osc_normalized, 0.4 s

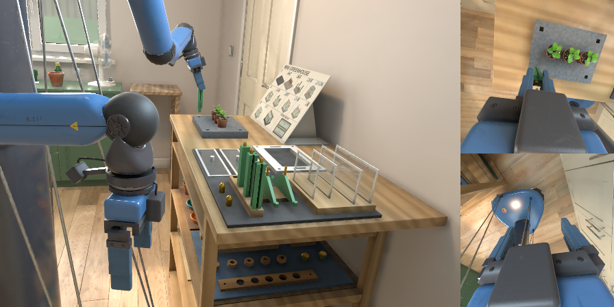R 225 -234 45, 0 0 -100, 0 -100 0, 94. L 192 796 161, 34 10 -94, 29 -96 0, 19. Base. Camera 374 -694 393, -2 94 -33, 100 5 8

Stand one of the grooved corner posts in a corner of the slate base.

[0.000, 0.000, 0.000, 0.000, 0.000, 0.000, -1.00, 0.002, 0.003, -0.059, -0.012, 0.015, 0.012, 1.00, 0.000, 0.000, 0.000]
